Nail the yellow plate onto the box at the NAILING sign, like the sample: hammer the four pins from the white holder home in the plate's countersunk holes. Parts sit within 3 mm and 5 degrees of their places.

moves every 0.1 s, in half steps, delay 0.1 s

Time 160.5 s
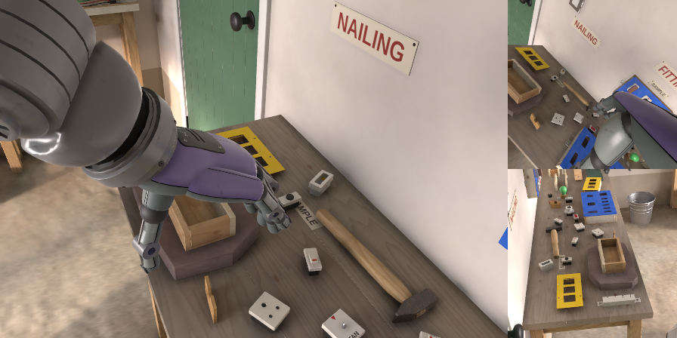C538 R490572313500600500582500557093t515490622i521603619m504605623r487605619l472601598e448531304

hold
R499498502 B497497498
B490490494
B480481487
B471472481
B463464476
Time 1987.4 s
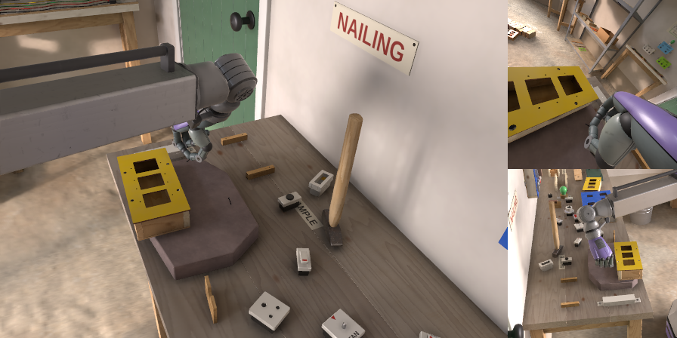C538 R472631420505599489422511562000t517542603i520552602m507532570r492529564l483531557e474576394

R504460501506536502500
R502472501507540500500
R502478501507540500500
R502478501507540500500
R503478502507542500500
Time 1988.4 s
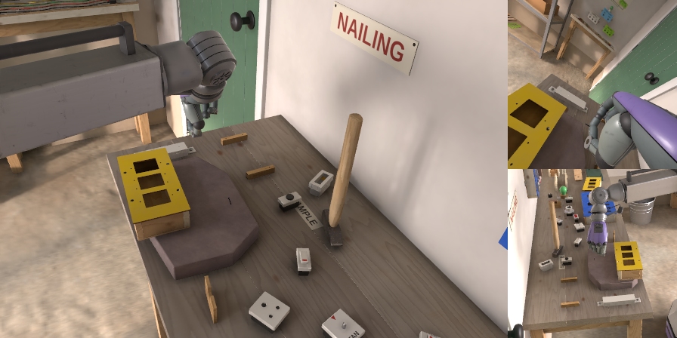C538 R473617423500600497475503597000t517542603i520552602m507532570r492529564l483531557e464565382

R497484501501532477500
R496488499497528472500
R497492501495526468500
R497494501496524466500
R496494499494522465500
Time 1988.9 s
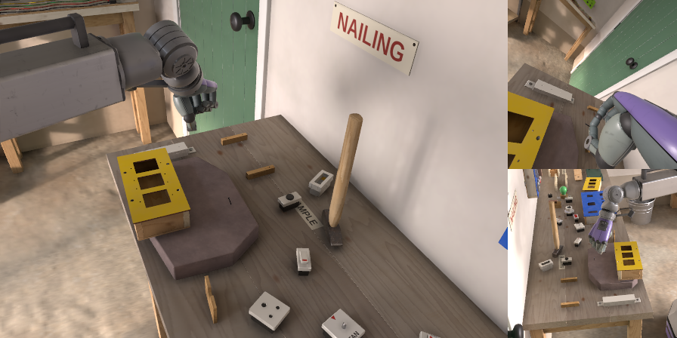C538 R474614423518598495504505600000t517542603i520552602m507532570r492529564l483531557e449562380

R496494499493522464500
R497494501491522466500
R497494501491522466500
R497496501494522465500
R497496501494522465500
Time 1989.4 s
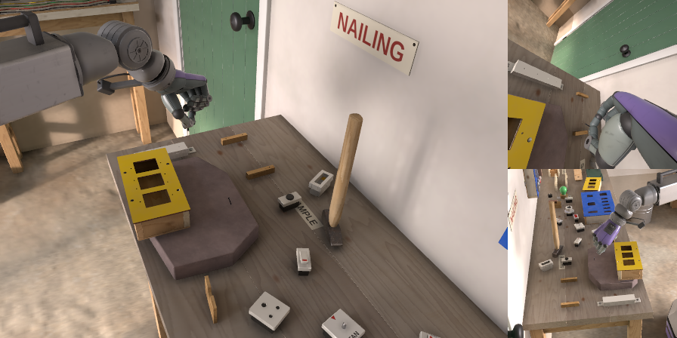C538 R474612423543589483525507597000t517542603i520552602m507532570r492529564l483531557e433564385

R497496501493522464500
R500496500491522466500
R499500502490522465500
R499504502488520463500
R497514501484516466500
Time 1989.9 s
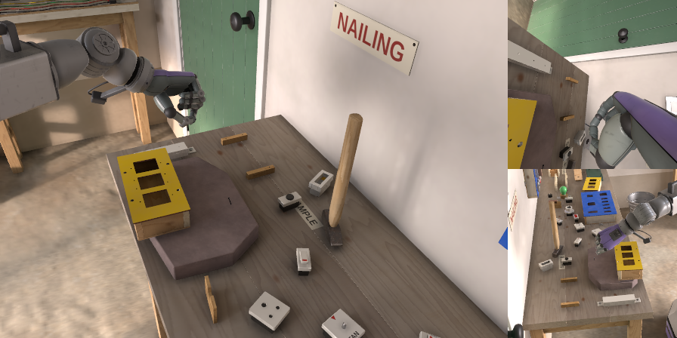C538 R475611424562572468544502590000t517542603i520552602m507532570r492529564l483531557e420570392

R497520501480512465500
R497528501477510466500
R497530501476510467500
R500528500476510467500
R499528502476510467500
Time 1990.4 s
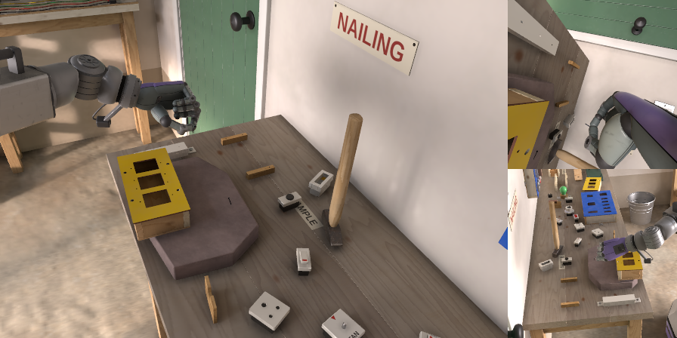C538 R474616424575545451554502584000t517542603i520552602m507532570r492529564l483531557e412585402

R498524499480508472500
R498518499485506478500
hold
hold
R499498497498500499500
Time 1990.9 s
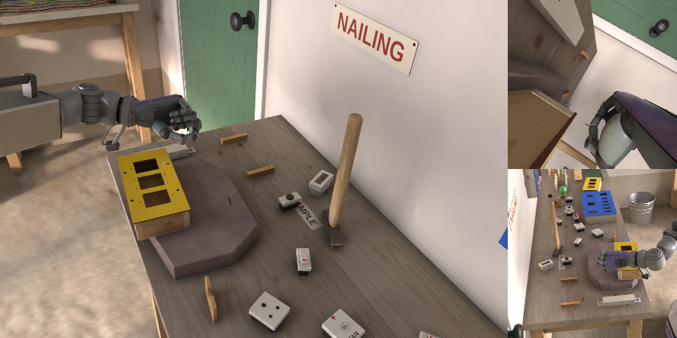C538 R474621424578520441559502580000t517542603i520552602m507532570r492529564l483531557e409599408

hold
R501500498500500500500
hold
hold
R499496497
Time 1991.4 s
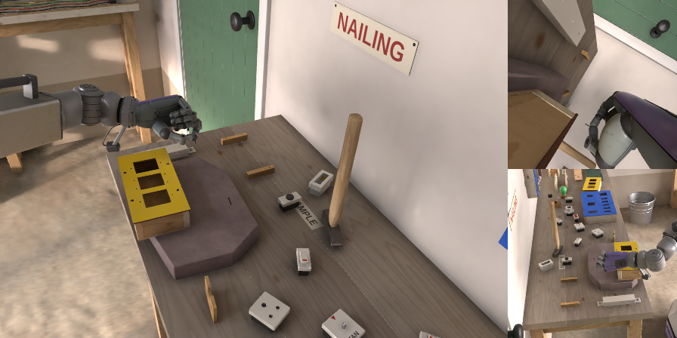C538 R475621424578520441560503580000t517542603i520552602m507532570r492529564l483531557e409600408

hold
hold
hold
Rt502508496i502492494
Rt502508495
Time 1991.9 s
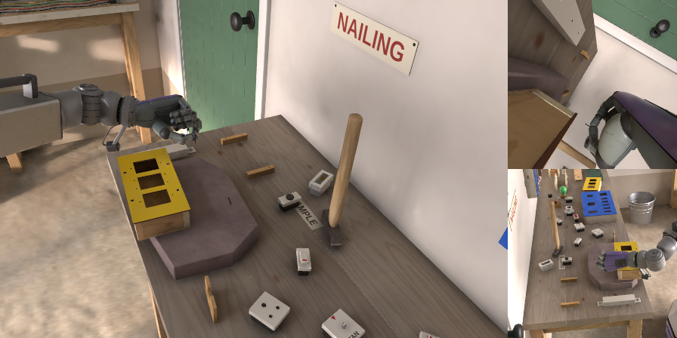C538 R474621424578520441559503580000t517542603i520552602m507532570r492529564l483531557e409599408

hold
hold
Rm499501505
Ri501495496m499501506
hold
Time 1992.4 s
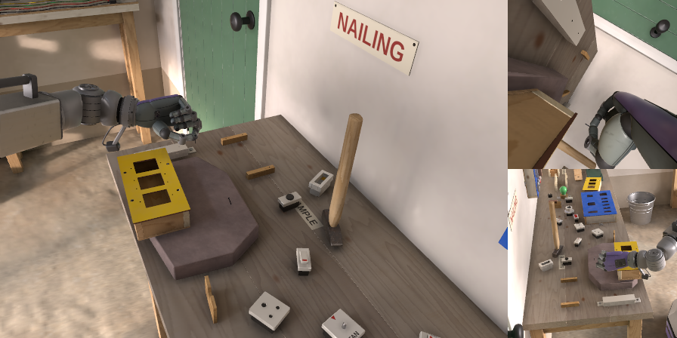C538 R475621424578520441559503580000t517542603i520552603m507533573r492529564l483531557e409599408

Rm499502506
Rt501508495m499502506
Rm500502506
Ri501496497m500502506
Rm500503506
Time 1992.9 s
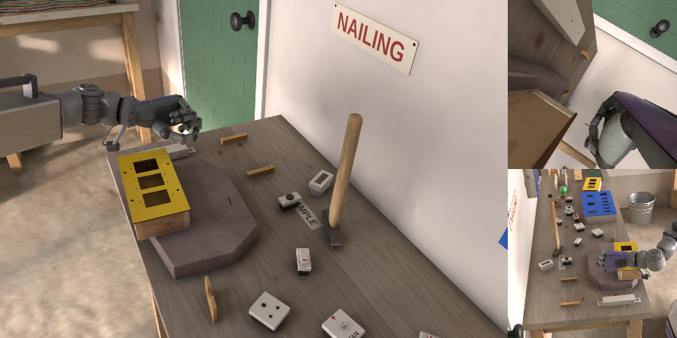C538 R475621424578520441559503580000t517543603i520552603m506535581r492529564l483531557e409599408

Rm500503506
Rm500503505
Rm500503505
Rm499503505
Rm499504505
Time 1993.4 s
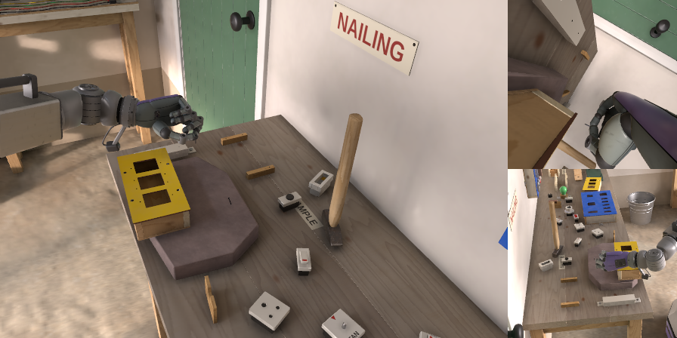C538 R474621424578520441559503580000t517543602i520553603m506539590r492529564l483531557e409599408

Rm499507509
Rm500507509
Rm500508508
Rm500508508
hold
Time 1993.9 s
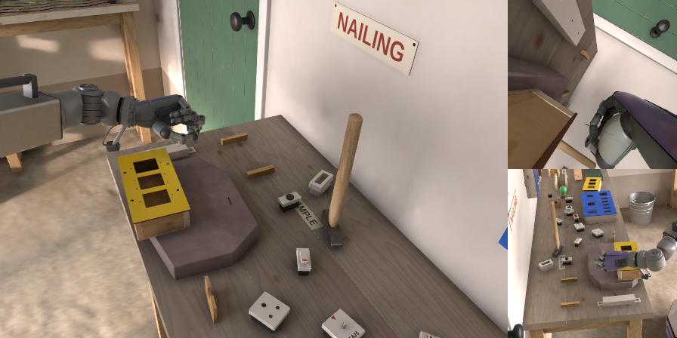C538 R475621424578520441559503580000t517544602i520553603m505547600r492529564l483531557e409599408

Rm500504505
Rm500502504
Rm500502504
Rm500502504
Rm500494500
Rm500494500
Rm500494500
